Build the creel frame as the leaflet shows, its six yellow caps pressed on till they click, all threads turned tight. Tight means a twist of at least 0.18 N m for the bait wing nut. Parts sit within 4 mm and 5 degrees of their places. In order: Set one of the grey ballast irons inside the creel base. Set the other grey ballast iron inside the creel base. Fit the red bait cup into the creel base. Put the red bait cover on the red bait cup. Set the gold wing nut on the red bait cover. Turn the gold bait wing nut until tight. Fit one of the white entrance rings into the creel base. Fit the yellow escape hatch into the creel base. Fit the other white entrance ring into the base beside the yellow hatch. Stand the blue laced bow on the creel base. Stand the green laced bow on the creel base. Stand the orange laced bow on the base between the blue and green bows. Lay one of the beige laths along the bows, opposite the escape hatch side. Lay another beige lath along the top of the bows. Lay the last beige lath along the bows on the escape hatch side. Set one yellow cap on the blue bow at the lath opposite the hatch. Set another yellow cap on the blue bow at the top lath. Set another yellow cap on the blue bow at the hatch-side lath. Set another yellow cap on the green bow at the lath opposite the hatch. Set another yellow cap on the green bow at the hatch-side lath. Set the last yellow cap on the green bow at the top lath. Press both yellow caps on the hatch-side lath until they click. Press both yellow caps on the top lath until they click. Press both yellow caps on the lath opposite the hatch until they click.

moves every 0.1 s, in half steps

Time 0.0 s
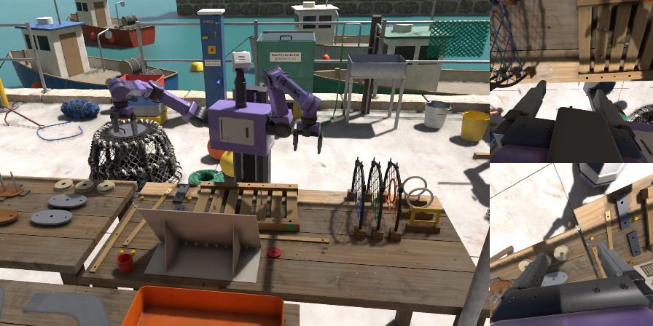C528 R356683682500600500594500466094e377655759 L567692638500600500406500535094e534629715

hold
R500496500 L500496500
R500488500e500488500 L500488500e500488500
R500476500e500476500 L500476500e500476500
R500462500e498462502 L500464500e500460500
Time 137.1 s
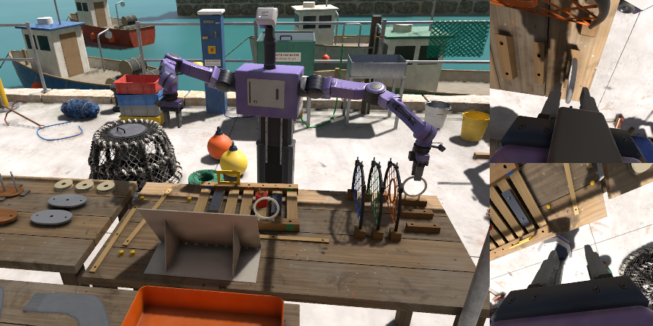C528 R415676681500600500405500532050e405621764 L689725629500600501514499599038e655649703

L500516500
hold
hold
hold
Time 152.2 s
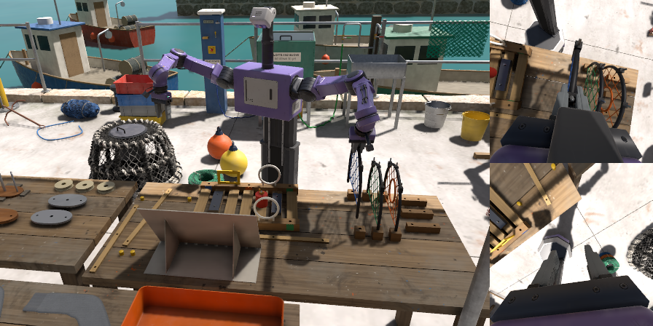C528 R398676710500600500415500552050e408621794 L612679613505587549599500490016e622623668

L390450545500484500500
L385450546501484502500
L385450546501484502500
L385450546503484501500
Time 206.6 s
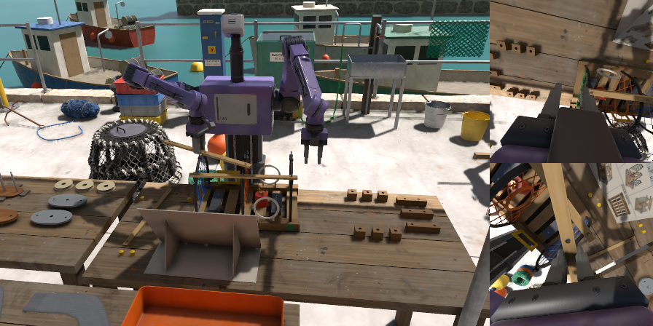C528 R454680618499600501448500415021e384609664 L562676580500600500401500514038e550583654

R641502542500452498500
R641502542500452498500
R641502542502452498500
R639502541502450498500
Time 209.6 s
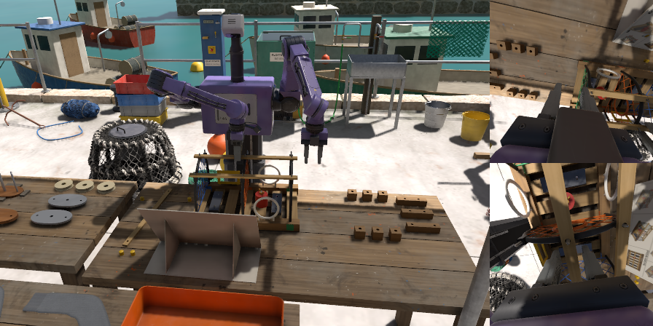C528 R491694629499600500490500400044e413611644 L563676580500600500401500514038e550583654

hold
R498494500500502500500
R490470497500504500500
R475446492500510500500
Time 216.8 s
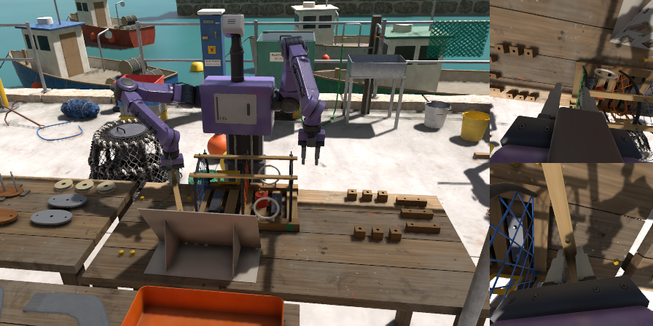C528 R418720625499600500403499477021e366629677 L558676578500600500402500518038e549583653

B490501443
R495500505 B488501432
L497498503 B487501427
R499498502 L498500501 B486501428
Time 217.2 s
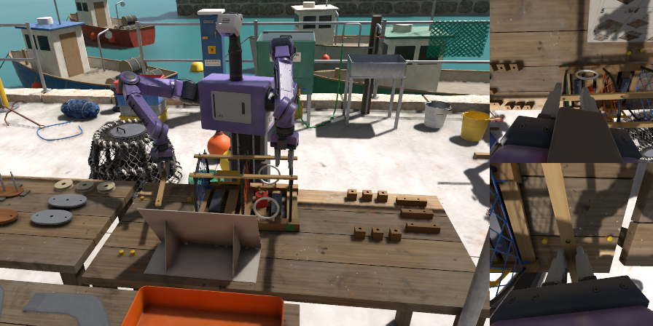C528 R403721646500600500400500496021e362629705 L531675573500600500407500536038e538583649

B487501432
B489501441
B492500455
R501500497 L504502498 B495500473
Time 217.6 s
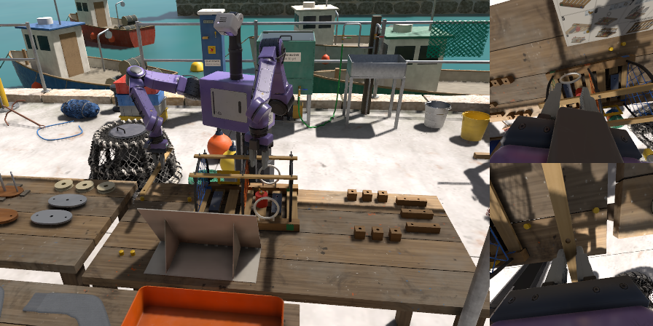C528 R395720665500600500401500511021e364629733 L510675574500600500413500550038e527583647

hold
R503500494 L507502496
hold
hold
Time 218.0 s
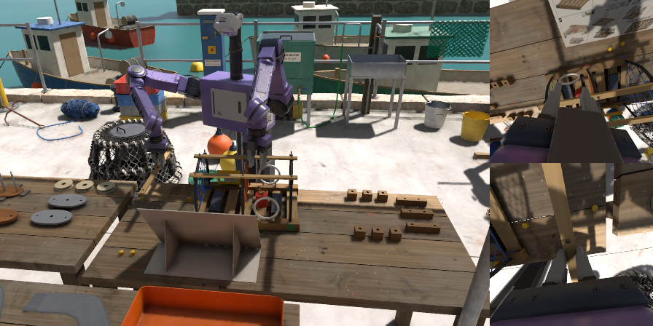C528 R395720665499600500401499512021e364629735 L510676573500600500414500551038e527583646

hold
hold
hold
hold
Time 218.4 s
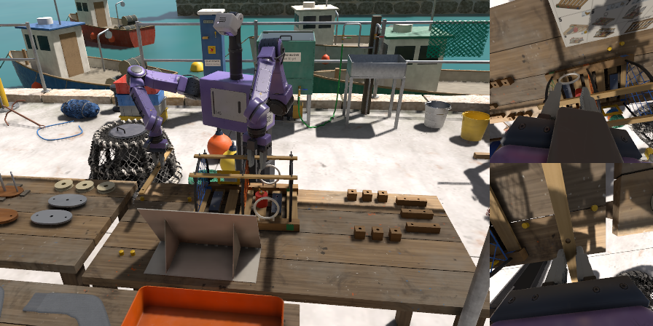C528 R395720666499600500401500512021e364629735 L509675573500600500414500551038e527583646

R528468497500486500500
R555436495500472500500
R581406492500458500500
R591396493500452500500
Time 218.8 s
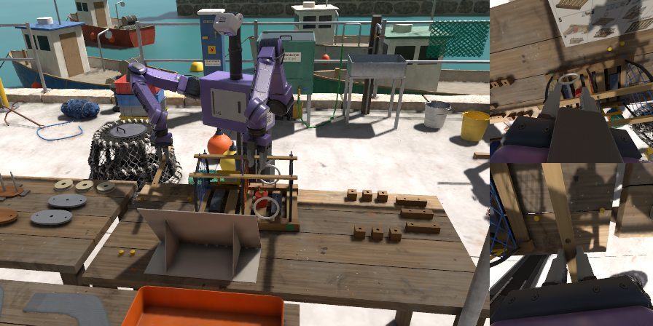C528 R403710665499600500400499497021e366625733 L509675573500600500414500551038e527583646

R594394491500450500500
R596392490500448500500
R594392491502450499500
R595392492501448497500
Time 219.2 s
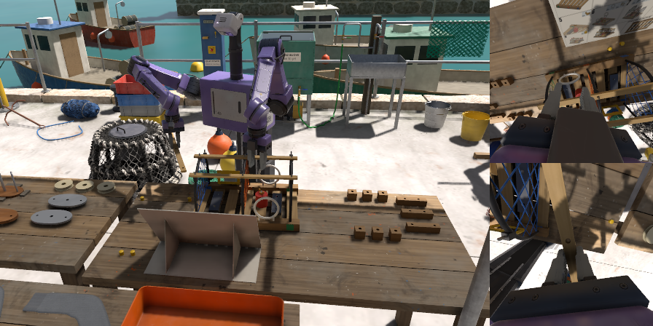C528 R419693663499600499405499468021e370616728 L510676573500600500414500551038e527583646

R595392492501450497500
R597394491501450497500
R599402490500450500500
R603416490502450499500
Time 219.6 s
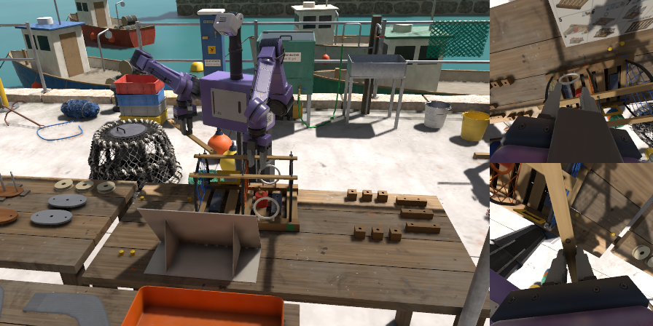C528 R435676662499600499418499443021e377607723 L510676573500600500414500551038e527583646

R607440488499448498500
R611464488501448497500
R616492487501448497500
R620516487501450497500
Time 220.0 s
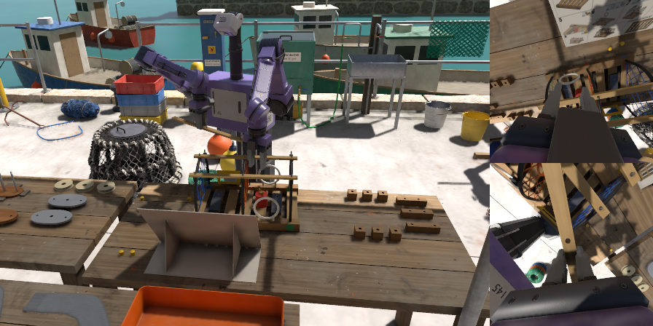C528 R453670660499600500438500421021e386601712 L510675573500600500414500551038e527583646

R625538487499450498500
R627554487499450498500
R629562486499450498500
R630566488499450498500
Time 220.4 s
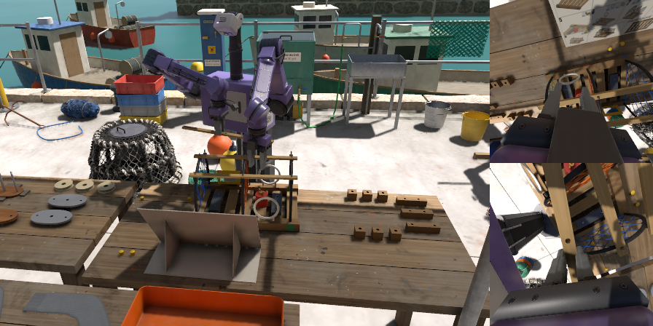C528 R473678658499600500463500407021e399602696 L510676573500600500414500551038e527583646

R627566487501450497500
R620566487499454498500
R594566491499464498500
R561564494498476497500
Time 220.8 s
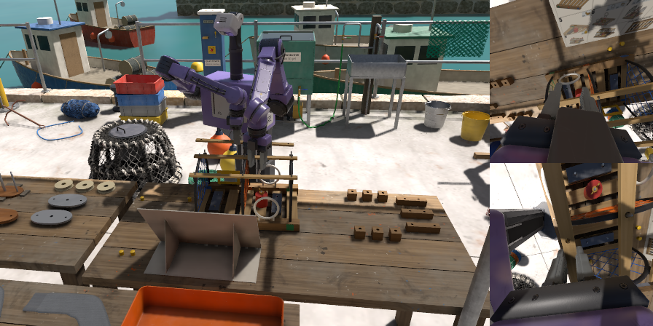C528 R491689656499600500486500401021e415607682 L510676573500600500414500551038e527583646

R528546497
R509526499
hold
R500502500500500500500
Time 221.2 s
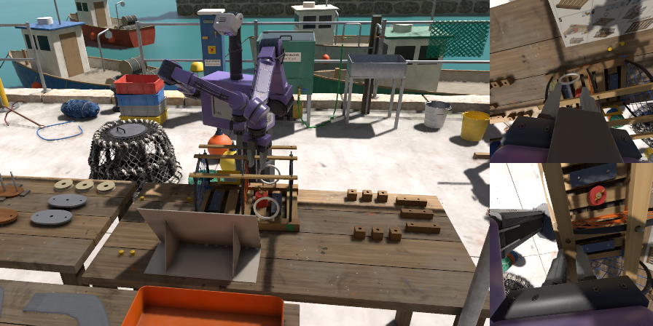C528 R493694656501600500490500401021e418610679 L509676573500600500414500551038e527583646

hold
hold
R502506499
R499512498
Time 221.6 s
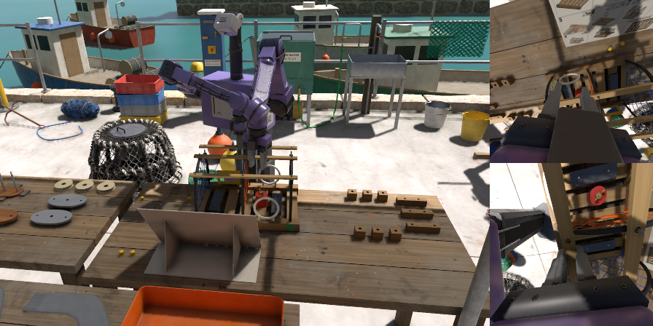C528 R494694656500600500490500401021e418610679 L510676573500600500414500551038e527583646

R499522498e509504495
R500528500
R500532500
R500532500
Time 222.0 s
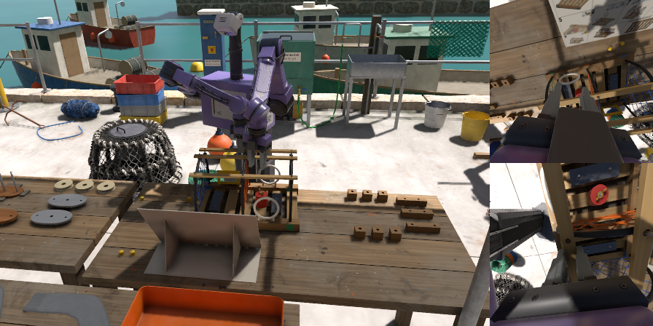C528 R494699656500600500490500401021e419611678 L510676573500600500414500551038e527583646

R500528500
R500520500
hold
hold
hold
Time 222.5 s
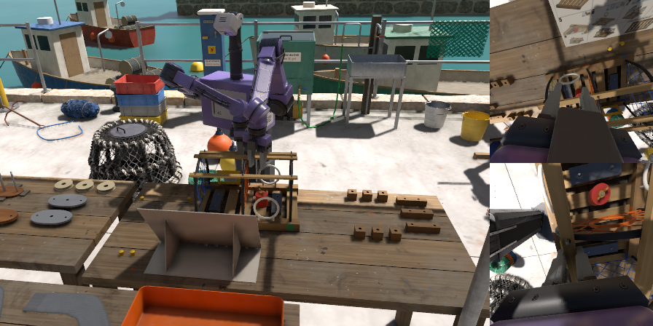C528 R494702656500600500490500401021e420613677 L510675573500600500414500551038e527583646

R500502500501500502517
hold
hold
R500500500
